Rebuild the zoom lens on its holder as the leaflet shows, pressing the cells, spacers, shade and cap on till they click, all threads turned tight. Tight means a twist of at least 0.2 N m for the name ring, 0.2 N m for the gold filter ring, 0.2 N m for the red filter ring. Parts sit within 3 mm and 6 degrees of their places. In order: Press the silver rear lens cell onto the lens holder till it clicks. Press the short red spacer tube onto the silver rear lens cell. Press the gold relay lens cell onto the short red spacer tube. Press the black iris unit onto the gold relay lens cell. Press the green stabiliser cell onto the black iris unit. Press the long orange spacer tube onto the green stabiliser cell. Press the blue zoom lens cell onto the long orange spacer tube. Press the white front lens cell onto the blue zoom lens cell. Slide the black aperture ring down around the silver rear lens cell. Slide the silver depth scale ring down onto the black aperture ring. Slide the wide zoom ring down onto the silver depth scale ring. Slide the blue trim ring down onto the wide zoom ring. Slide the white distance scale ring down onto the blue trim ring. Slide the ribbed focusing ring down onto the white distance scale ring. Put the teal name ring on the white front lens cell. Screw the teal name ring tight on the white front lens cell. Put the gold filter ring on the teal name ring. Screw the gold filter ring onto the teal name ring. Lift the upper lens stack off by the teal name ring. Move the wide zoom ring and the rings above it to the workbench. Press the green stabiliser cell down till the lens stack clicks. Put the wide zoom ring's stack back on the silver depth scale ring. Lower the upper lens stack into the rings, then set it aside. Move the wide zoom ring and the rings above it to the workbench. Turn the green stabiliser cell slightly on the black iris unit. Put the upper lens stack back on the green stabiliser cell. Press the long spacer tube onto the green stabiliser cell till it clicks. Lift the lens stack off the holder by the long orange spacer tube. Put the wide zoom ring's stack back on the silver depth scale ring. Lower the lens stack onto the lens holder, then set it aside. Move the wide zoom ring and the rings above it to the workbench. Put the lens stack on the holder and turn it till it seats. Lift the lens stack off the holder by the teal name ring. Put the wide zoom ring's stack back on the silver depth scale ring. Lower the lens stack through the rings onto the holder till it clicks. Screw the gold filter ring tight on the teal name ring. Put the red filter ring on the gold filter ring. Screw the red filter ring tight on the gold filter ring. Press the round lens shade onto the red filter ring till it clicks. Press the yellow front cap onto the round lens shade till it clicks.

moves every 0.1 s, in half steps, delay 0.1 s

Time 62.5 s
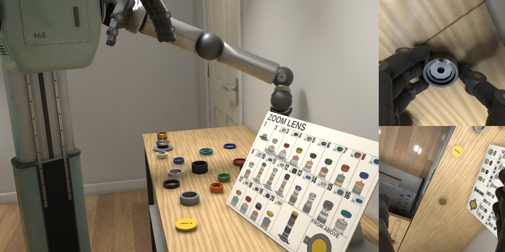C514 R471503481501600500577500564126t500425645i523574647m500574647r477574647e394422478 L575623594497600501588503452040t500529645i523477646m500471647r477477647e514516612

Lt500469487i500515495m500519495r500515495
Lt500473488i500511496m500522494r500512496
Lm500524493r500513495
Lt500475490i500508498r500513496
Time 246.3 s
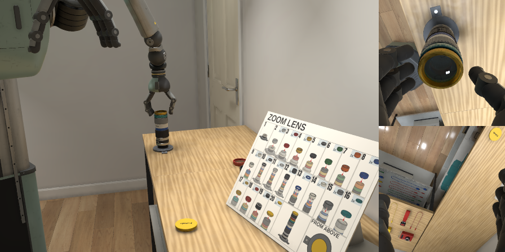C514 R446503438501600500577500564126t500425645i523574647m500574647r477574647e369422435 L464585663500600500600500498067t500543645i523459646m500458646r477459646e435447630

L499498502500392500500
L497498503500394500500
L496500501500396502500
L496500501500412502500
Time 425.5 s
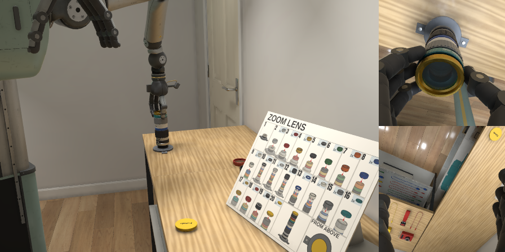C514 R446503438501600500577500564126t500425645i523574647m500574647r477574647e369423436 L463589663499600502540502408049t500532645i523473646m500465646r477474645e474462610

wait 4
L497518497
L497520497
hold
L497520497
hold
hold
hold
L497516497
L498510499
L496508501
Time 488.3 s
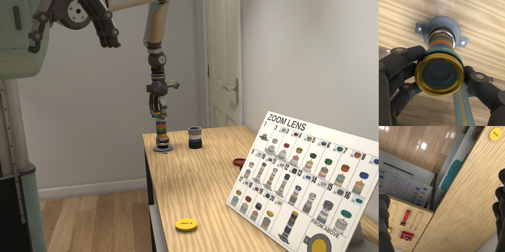C514 R446503438501600500577500564126t500425645i523574647m500574647r477574647e369423436 L463589663500600501539501408049t500531644i523472646m500464646r477475645e475464609

hold
hold
L498506499
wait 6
L498510499
L498512499
hold
hold
hold
hold
hold
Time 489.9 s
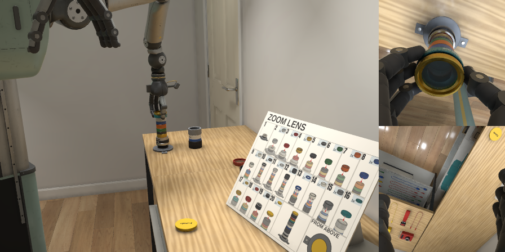C514 R446503438501600500577500564126t500425645i523574647m500574647r477574647e369423436 L463589663499600501539501408049t500531644i523472646m500464646r477475645e475464609

L495514497
L495516497
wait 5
L497518497
L497520497
hold
hold
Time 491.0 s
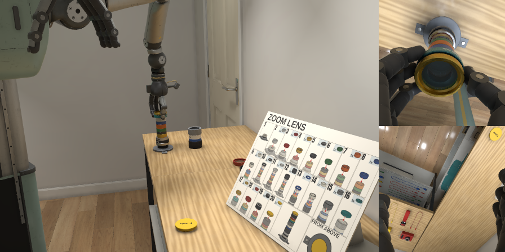C514 R446503437501600500577500564126t500425645i523574647m500574647r477574647e369423436 L463589663500600501539501408049t500531644i523472646m500464646r477475645e475464610

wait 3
L498514499
L498510499
L496506501
L496504501
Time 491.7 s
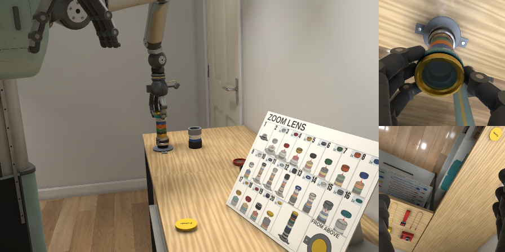C514 R446503438501600500577500564126t500425645i523574647m500574647r477574647e369423436 L463589663499600501539501408049t500531644i523472646m500464646r477475645e475464610

hold
hold
hold
hold
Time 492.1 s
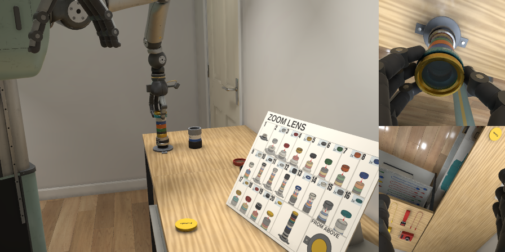C514 R446502438501600500577500564126t500425645i523574647m500574647r477574647e369423436 L463589663499600500539501408049t500531644i523472646m500464646r477475645e475464609

hold
L498504499498482500500
L498502499498462500500
L498502499500454500500
L498502499500454498500
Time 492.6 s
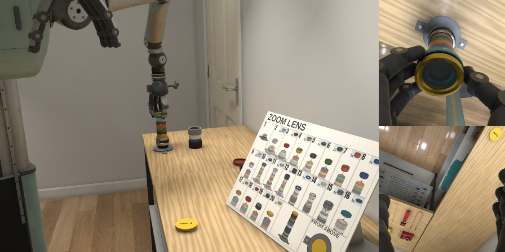C514 R446502438501600500577500564126t500425645i523574647m500574647r477574647e369423436 L463589663499600500552500414049t500531644i523472646m500464646r477475645e475464610

L496502499500454498500
L496502501500456500500
L498502500500454500500e492496508
L498502500500454500500
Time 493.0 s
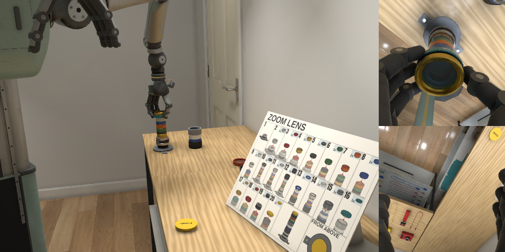C514 R446502438501600500577500564126t500425645i523574647m500574647r477574647e369422435 L463589663500600500574500433049t500531644i523472646m500464646r477475645e474463610

L496502501500454500500
L496502501500458500500
L498502500500474500500
hold
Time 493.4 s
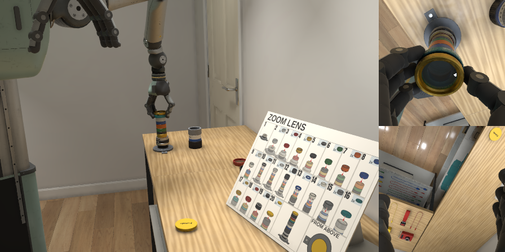C514 R446502438501600500577500564126t500425645i523574647m500574647r477574647e369423435 L463589663499600500594501465049t500531644i523472646m500464647r477475645e473461611

hold
hold
hold
L496502501500480498500
L498504500500462498500
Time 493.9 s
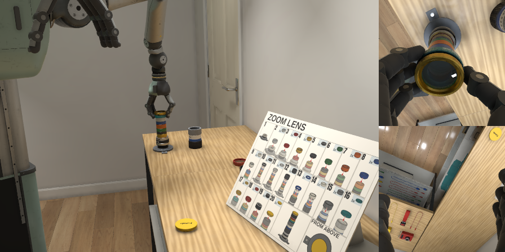C514 R446503438501600500577500564126t500425645i523574647m500574647r477574647e369423435 L464589663499600500595501469049t500531644i523472646m500464646r477475645e473461611

L498504500500456500500
L498504500500454500500
L499504502500454500500
L497504503500454500500
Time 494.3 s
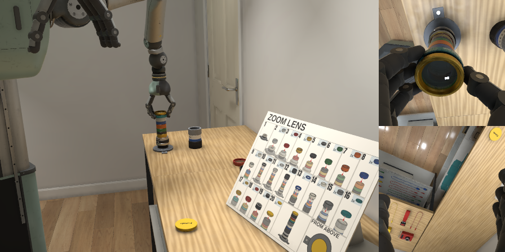C514 R446503438501600500577500564126t500425645i523574647m500574647r477574647e369423435 L464589663499600500600501499049t500531644i523472646m500464646r477475645e472460612

L497504503500456498500
L497504503500454498500
L497504503500454500500
L497504503500458500500
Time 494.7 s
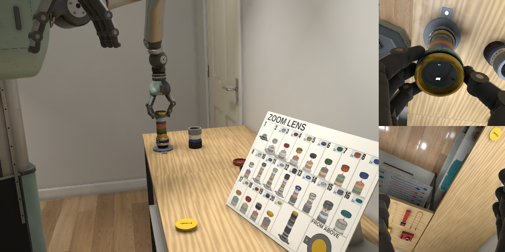C514 R446503438501600500577500564126t500425645i523574647m500574647r477574647e369423435 L464589663500600499595500533049t500531644i523472646m500464646r477475645e470460613

L497504503502474500500
hold
L496504501500498500500
hold
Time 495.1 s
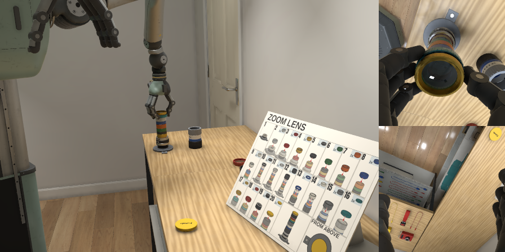C514 R446503438501600500577500564126t500425645i523574647m500574647r477574647e369423435 L464589664499600500586501551049t500531644i523472646m500464646r477475645e469459614

hold
L496502501500480500500
L496502501502462500500
L496502501502456500500
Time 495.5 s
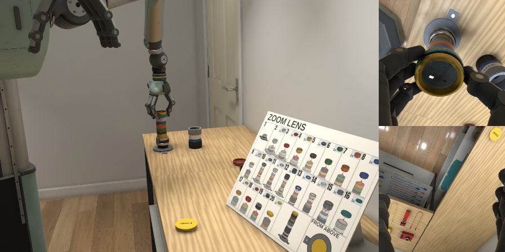C514 R446503438501600500577500564126t500425645i523574647m500574647r477574647e369423436 L464589664499600499583501556049t500531644i523472646m500464647r477475645e469459614

L496502501500456500500e486492510
L496502501500454500500
L494502501502454500500
L494502501502456500500
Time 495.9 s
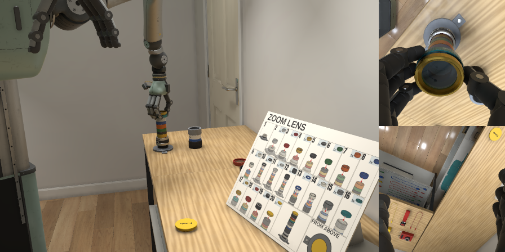C514 R446503438501600500577500564126t500425645i523574647m500574647r477574647e369423436 L464589664499600499563501577049t500531644i523472646m500464646r477475645e466457616

L495502503500454500500
L497502503500454500500
L494502501502458500500
L494502501502474500500
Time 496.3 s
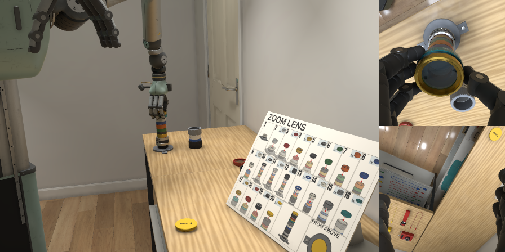C514 R446503438501600500577500564126t500425645i523574647m500574647r477574647e369423436 L464589664499600499534501594049t500531644i523472646m500464646r477475645e464455617

hold
hold
hold
hold
L496502501502480500500
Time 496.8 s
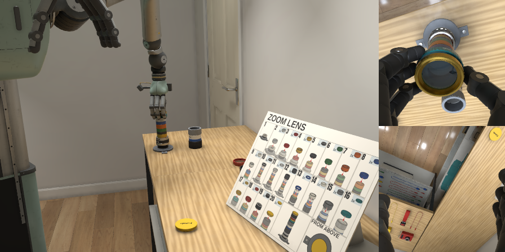C514 R446503438501600500577500564126t500425645i523574647m500574647r477574647e369423436 L464589664500600499519501598049t500531644i523472646m500464646r477475645e463455618

L497502503502462500500
L497502503500456500500
L496502501500456500500
L496502501502454501500
